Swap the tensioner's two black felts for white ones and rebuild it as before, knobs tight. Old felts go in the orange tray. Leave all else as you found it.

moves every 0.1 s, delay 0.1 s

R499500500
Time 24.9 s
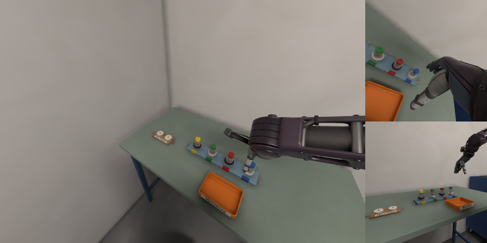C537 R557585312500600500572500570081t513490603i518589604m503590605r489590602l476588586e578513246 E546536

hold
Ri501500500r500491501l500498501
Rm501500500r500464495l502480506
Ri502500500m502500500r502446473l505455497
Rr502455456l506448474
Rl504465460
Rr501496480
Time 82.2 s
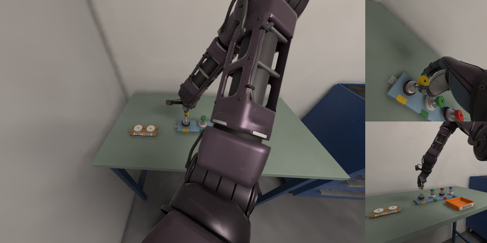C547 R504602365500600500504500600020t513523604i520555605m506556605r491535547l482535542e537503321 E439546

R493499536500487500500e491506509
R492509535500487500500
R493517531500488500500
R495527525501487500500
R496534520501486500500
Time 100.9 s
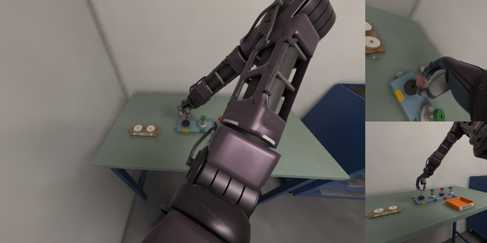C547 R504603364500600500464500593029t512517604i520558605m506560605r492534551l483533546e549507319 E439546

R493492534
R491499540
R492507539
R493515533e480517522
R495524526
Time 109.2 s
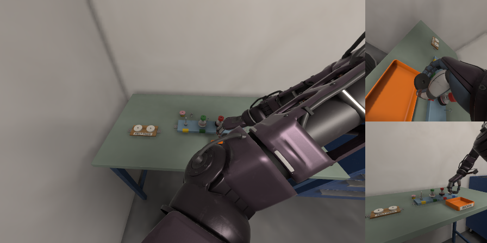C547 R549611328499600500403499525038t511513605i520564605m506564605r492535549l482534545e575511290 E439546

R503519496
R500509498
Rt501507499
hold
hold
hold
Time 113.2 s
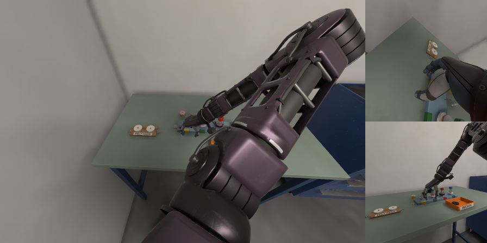C547 R503615340500600500404500529047t512510604i519569605m505569605r492534556l482534550e561518317 E439546

R439499517501502500500
R439500518501502501500
R439499517
R440499518501502501500
R439499517
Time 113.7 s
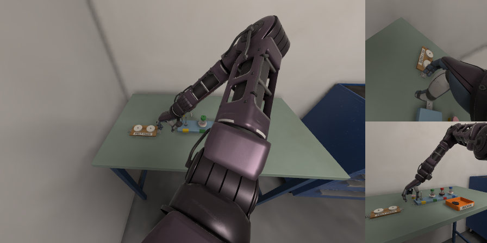C547 R475615348501600500405501532047t512510604i519569605m505569605r492534556l482533550e541521332 E439546

R439499518500502501500
R439500517e440502513
R440500517501501501500e438501508
R443502515501501501500
R456507511
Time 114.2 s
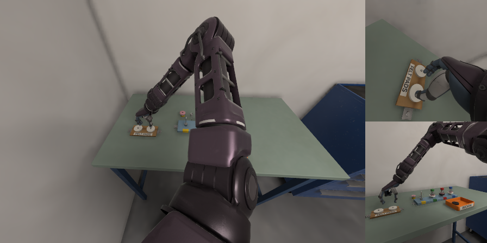C547 R447616356501600500406501535047t512510604i519569605m505569605r492534556l482533550e512522337 E439546

R471510507500501501500
R486508504
hold
hold
hold
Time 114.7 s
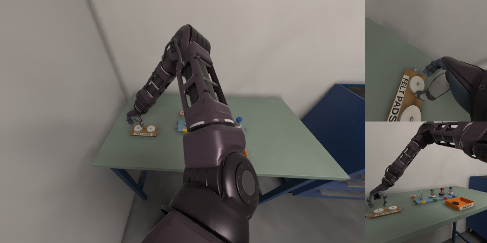C547 R440619358500600499406500535047t512510604i519569605m505569605r492534556l482533550e505525338 E439546

hold
hold
R500507499
R499514499
R499519499
R499516500
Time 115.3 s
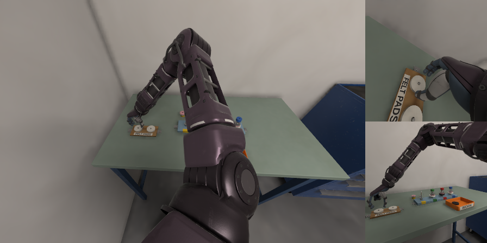C547 R440622358500600500406500535047t512510604i519569605m505569605r492534556l482533550e505530340 E439546

R500510499
hold
hold
hold
R500500499
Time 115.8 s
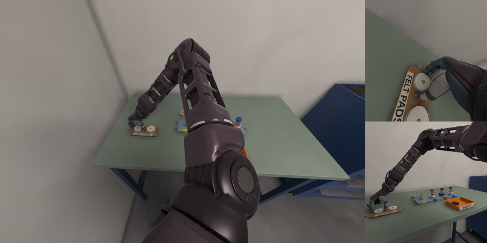C547 R439625358500600500406500535046t512510604i519569605m505569605r492534556l482533550e506533341 E439546

Rt500505500i500495500m500495500
hold
Rt500505500
Rt500505500i500495500m500495500
Rt500499500i501500500
Rt500502500i500499500m500499500
Rt501507499i500498499m500499499r500500498l500500498
Ri500498500
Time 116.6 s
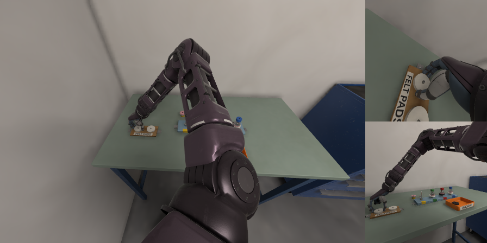C547 R439625358500600500406500535039t512512604i520564605m505563605r492534555l482533550e506533341 E439546

Ri500497500m500498500r500500497
Rl500500498
R499498499m500497500r500500498
R500494499
R500488499r500500498l500501498
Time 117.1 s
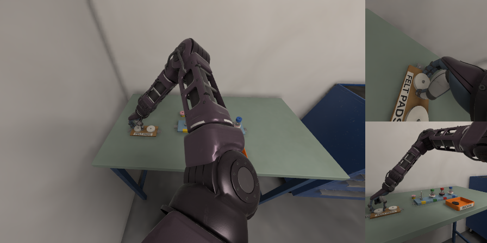C547 R440625358500600500406500535038t513513604i520565606m505564605r492534552l482533547e506532340 E439546

R500482499
R503474499500503500500
R508464499500508500500
R513460499501512500500r500501499
R518462500501513500500
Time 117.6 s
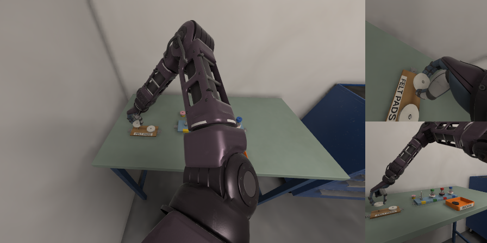C547 R442612358499600500410499543038t513513604i520565606m505564605r492534550l482534545e508520336 E439546

R523469500500513499500
R528477501499512499500
R534485501500513499500e530486491
R542492502500514500500e540496495
R548496502500515500500
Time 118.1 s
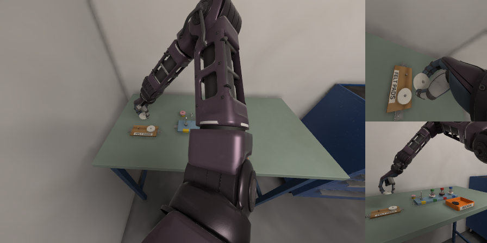C547 R456601360500600500421500561038t513513604i520565606m505564605r492535550l482534545e521511331 E439546

R552499503500516500500
R553500502500517499500
R554501502500517499500
R555500502500518499500
R555500503500518499500
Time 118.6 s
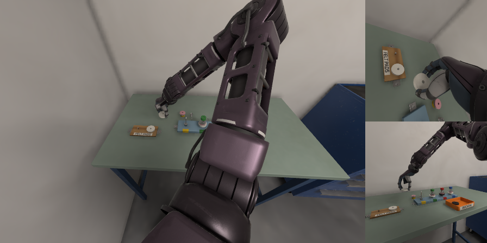C547 R481601361499600500441500581038t513513604i520565606m505564605r492535550l482534545e543512326 E439546

R554501503500517499500e526493480
R551503503500516499500e523495481
R541506502500514499500e519500487
R527510502500510499500e514507496
R514511501500506499500e508508501
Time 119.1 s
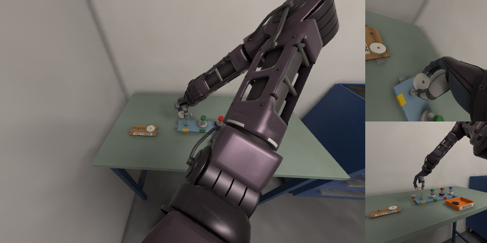C547 R502603362499600500462500592038t513513604i520565606m505564605r492535550l482534545e554512319 E439546

R505507501e503506502
R501502500e500502501
Re499500501
hold
hold
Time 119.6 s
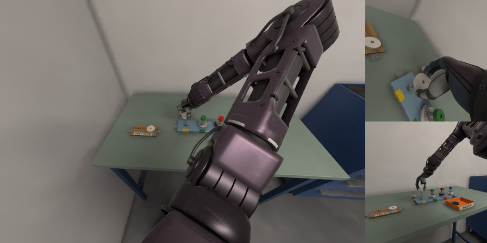C547 R504605363500600500464500593038t513513604i520565606m505564605r492535550l482534545e555513319 E439546

R500502500500501500500
R500504500
R500507500
R499510500
R499520499
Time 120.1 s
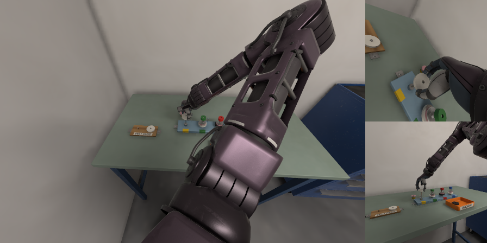C547 R504608363500600500465500594038t513513604i520565606m505564605r492535550l482534545e556516321 E439546

R499528499
R499530499
R499524500
R499514499
hold
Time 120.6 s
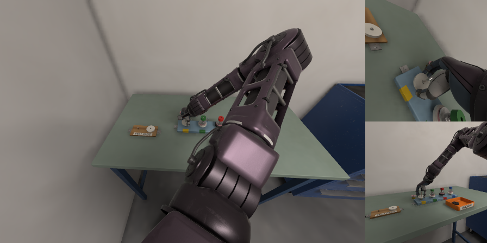C547 R504619363500600499465500594038t513513604i520565606m505564605r492535550l482534545e557526325 E439546

hold
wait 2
Rt500503500i500498500m500498500
Rt500501500i500500501m500499500
Rt500498500i500502500m500502500
Rt500497500i500503500m500503500
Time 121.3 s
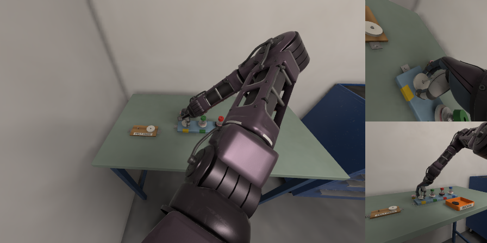C547 R504619363500600500465500594040t513512604i520565606m505564606r492535550l482534545e557526326 E439546

hold
Rt500499500m500503500r500500501
Rr500500502l500499502
Rr500500503
R499496499r500500503l500499503
R499488500l501499502
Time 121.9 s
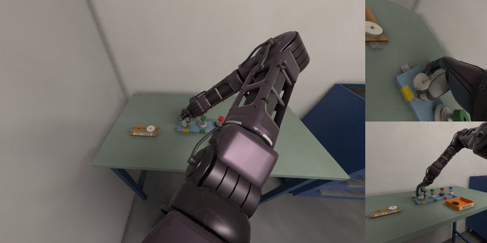C547 R504619363500600500465500594045t513510604i520568606m505568606r492534553l482533547e557526325 E439546

R500475500r500500502l501499502
R500462499l500500501
R499459504l500500501e489462483
R496467512r500500501e483468490
R493481525e478481501
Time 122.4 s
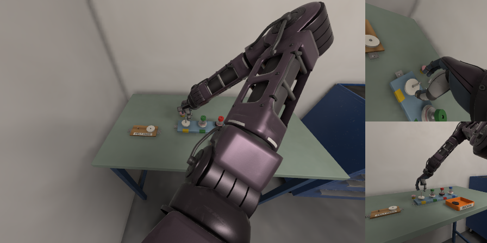C547 R504604365500600500465500594045t513510604i520568606m505568606r492534555l482533550e554512320 E439546

R491491537r500499501e475493511
R491501541e475503518
R492509538e479511520
R494519530e487522521
R495528523e495531521
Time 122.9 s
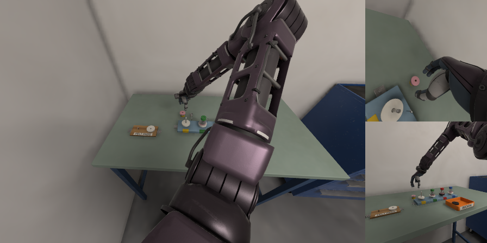C547 R501606382500600499465501594045t513510604i520568606m505568606r492533556l482533550e543514327 E439546

R497531517501500500500e501534519
R498528511e503531515
R499519506
R499509501
R499502499
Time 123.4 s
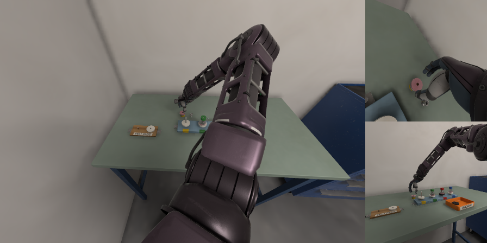C547 R500617387500600500465500594045t513510604i520568606m505568606r492533556l482533550e543525333 E439546

hold
hold
R499507499t500506500i500495499m500495499
R499513499t500505500i500497499m500498499
R499517499i500496500m500496500
R500514499t500503500m500498500
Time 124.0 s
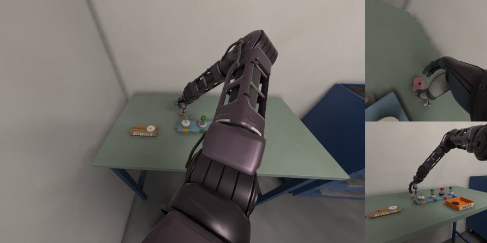C547 R500620387500600500465500594038t513514604i520564605m505565605r492533556l482533550e545530334 E439546

R500509499t500501500
Rt500504500i500498500r500500499
Rt500500501i500499500r499500500
Rt500499500
Rt500499500i500501500
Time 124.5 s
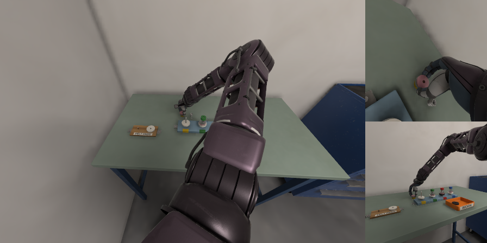C547 R500623387500600500465500594034t513516605i520562606m505563605r491533555l482533550e545532334 E439546

Rt500506500i500494500m500496501
Rt500505500
Rt500505500i500494500m500495500
Rt500503499i499498499m500499499
Rt501507499i499497499m500498499r501501499l500500499
Rr501500498l500500498
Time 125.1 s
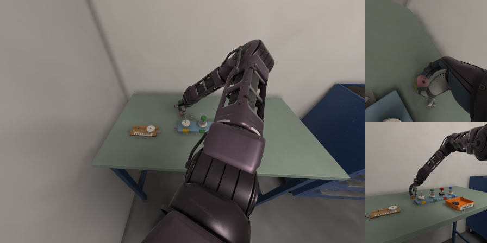C547 R500623387500600500465500594030t512518605i520559606m505561605r491533555l482533550e545532334 E439546

Rr500500497
Rt500506499i500496499l501500498
R500495499
R500488499r500501498l500501499
R500476496
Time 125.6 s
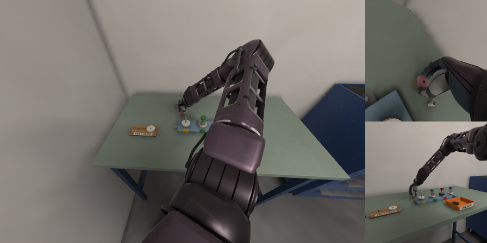C547 R500622387500600500465500594029t512519605i520559605m505561605r491533552l482533547e545530334 E439546

R501464491
R502458485
R503461480
R504470475
R505479470
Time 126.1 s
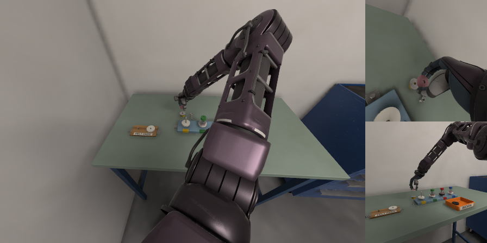C547 R501606382500600500465500594029t512518605i520559605m505561605r492534551l482534547e545514326 E439546

R506489465
R507497460
R506505463t502506499l501500499
R504511472
R502512484
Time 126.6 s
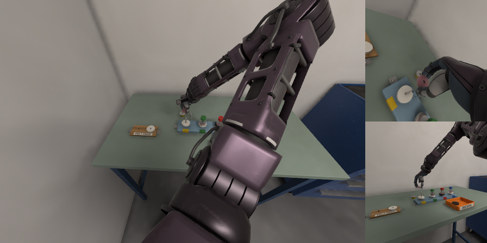C547 R504603365500600500465500594029t512518605i520559605m505561605r492534551l482534546e555513319 E439546

hold
hold
hold
R499502499
R499504499
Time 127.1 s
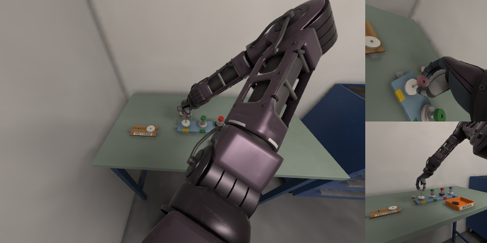C547 R504606363500600500465500594029t513518605i520559605m505561605r492534551l482534546e556514320 E439546

R499506499
R499509499
R499516499
R499523499
R499524500
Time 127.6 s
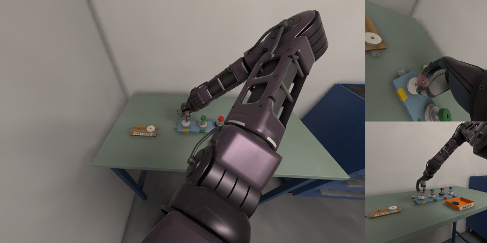C547 R504612362500600500465500594029t513519605i520559605m505561605r492534551l482534546e557520323 E439546

R499519500
R499511499
hold
hold
Rt500504499i499497500
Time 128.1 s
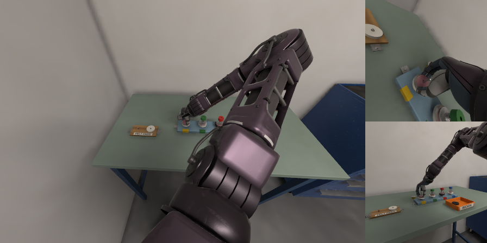C547 R504617362500600500465500594029t513519605i520559605m505561605r492534551l482534546e557525325 E439546

Rt500501500i500499500m500499500
Rt500499500i500501500m500501500
Rt500497500i500503500m500504500
Rt500497500i500503500
hold
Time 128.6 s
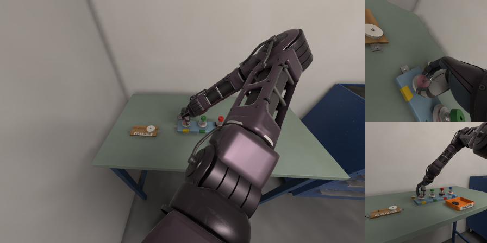C547 R504618362500600500465500594034t513516605i520562606m505563605r492534551l482534546e557525325 E439546

Rm500499500
Rm500499500r500500502l500500501
R499498500r500499502
R499493500r500499503l500500502
R500485499t500501500r500500502e497484494
R499472499r500500502
R499463500l500500501
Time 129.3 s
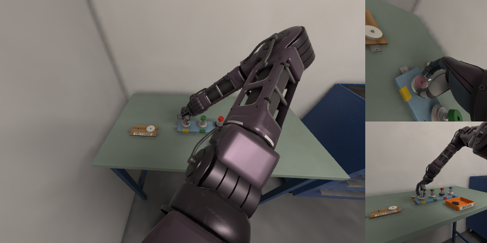C547 R504614362500600500465500594035t513515605i520563606m505563605r492534554l482534548e556520323 E439546

R497465509r500500501l500500501
R496475520r500500501l500500501
R493488533l500500501
R491497540
R491508539
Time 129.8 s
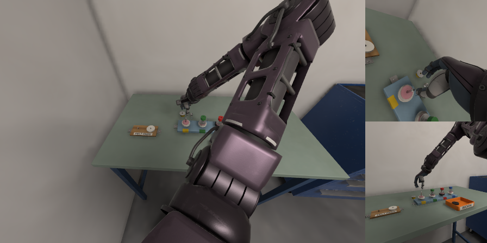C547 R503602371500600500465500594035t513515605i520563606m505563605r492534555l482533549e548511322 E439546

R493516534
R495526527l501499501
R497533520
R497533513
R498527508e502529512
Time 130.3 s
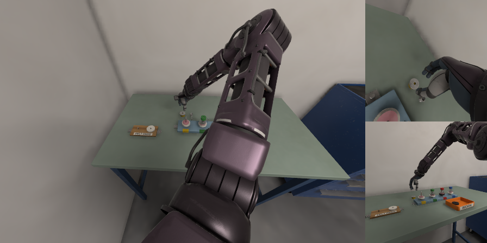C547 R500613385500600499465501594035t513516605i520563606m505563605r492534555l482533550e544524332 E439546

R499515504
hold
hold
hold
hold
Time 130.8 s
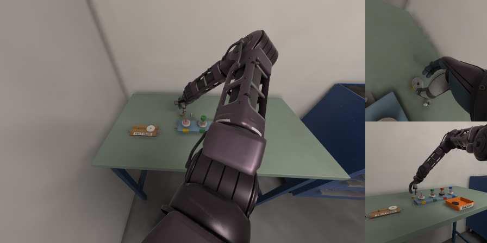C547 R500618387500600500465500594035t513516605i520563606m505563605r492534556l483533550e544527333 E439546

R499506499
R498513499
R498516499
R499514499
R499508499
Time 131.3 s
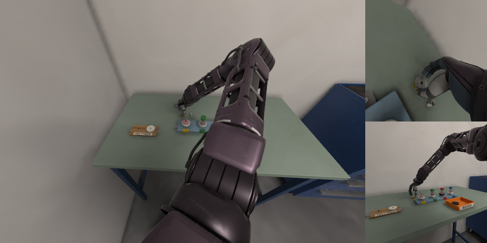C547 R499623387500600500465500594035t513516605i520563606m505563605r492534556l483533550e546533334 E439546

hold
R500500499
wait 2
Rt500506500i499494500m500495500
hold
Rt500506500i500494500m500495500
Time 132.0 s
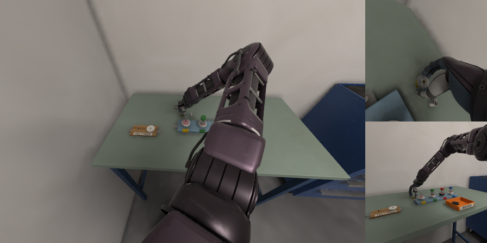C547 R499624387500600500465500594031t513518605i520560606m505561605r492534556l483533550e546534335 E439546

Rt500503499i500498499m500499499
Rt500507498i500497499m500499499r500500498l500500498
hold
Rt500506499r500500497l500500498
Rt501505499m500497499l500500498
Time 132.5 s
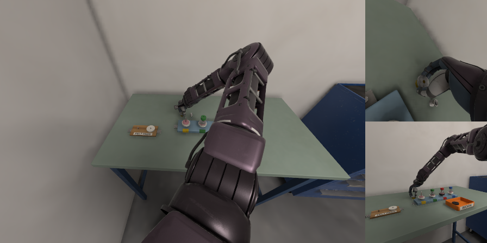C547 R500625387500600500465500594029t512519604i520559606m505561605r492533554l482533549e546534335 E439546

R499495499
R499488499
R500475496r500501499l500501499
R501462490
R502456485
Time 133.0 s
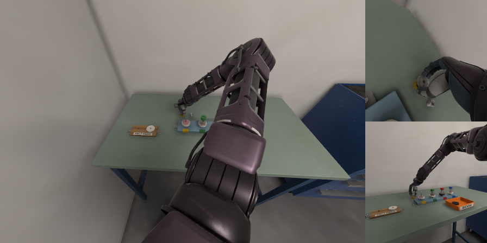C547 R500619386500600500465500594029t513518604i520559606m505560605r492534552l482533547e545526332 E439546

R503458480
R504467475
R506477470
R507487465e515484481
R508496460e520493483
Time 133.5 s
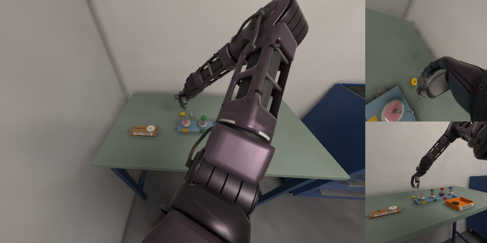C547 R502603376500600500465500594029t513518604i520559606m505560605r492534552l482534546e549511322 E439546

R506504462
R504511472
R502511484
R500507494
hold
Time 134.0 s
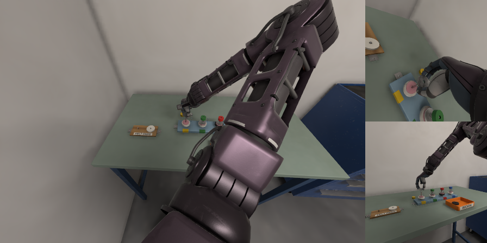C547 R504605363500600500465500594029t513518604i520559606m505560605r492534552l482534546e555514319 E439546

hold
hold
R499502499
R499505499
R499507499
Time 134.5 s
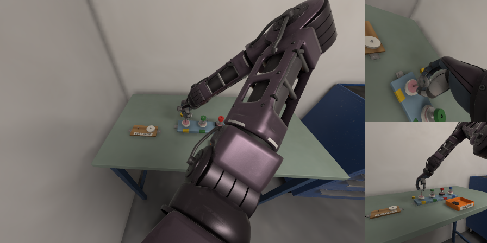C547 R504607363500600500465500594029t513518604i520559606m505560605r492534552l482534546e556515320 E439546

R499508499
R499514499
R499521499
R499522499
R499518499
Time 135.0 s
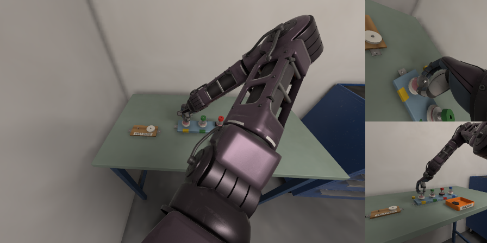C547 R504614362500600500465500594029t513518604i520559606m505560605r492534552l482534546e557522323 E439546

R499510499
hold
hold
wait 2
Rt501503500i500498500m500499500
Rt500501500i500500501m500500501
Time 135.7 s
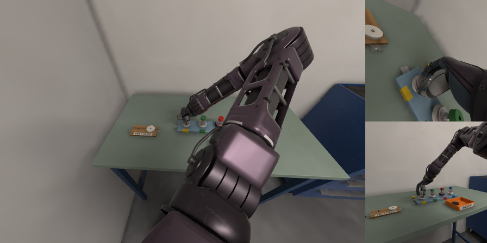C547 R504617362500600500465500594029t513518604i520559606m505560605r492534552l482534546e557524325 E439546

Rt500498500i500502500m500502500
Rt500497500i500503500m500503500
Ri500502499
Rt500499500i500503500m500501500r500500501l500500501
Rr500500502
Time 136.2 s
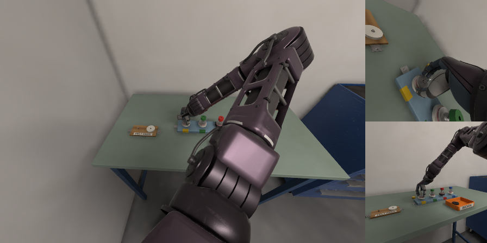C547 R504617362500600500465500594035t513515605i520563606m505564605r492534552l482534547e557524325 E439546

hold
R500496499i499500500r500500502l500500501
R500490499l500500501
R500480499r500500502l500500501
R499469499l500500501
R501466505l500500501
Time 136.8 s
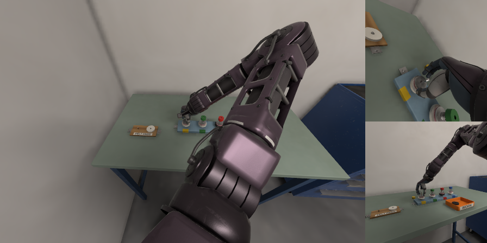C547 R504612362500600500465500594035t513515605i520564606m505563605r492534555l482534548e557518321 E439546

R504471514l501499502
R509482526
R513492537e482489504
R514502540e482499512
R513511537e486510516
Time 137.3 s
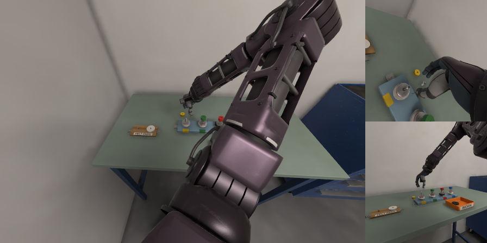C547 R508602373500600500465500594035t513515605i520564606m505563605r492534555l483533550e550510320 E439546

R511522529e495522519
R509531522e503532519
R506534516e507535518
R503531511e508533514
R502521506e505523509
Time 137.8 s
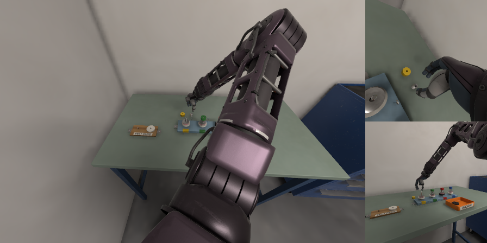C547 R513615385500600499464501593035t513515605i520564606m505563605r492534556l483533550e550522328 E439546

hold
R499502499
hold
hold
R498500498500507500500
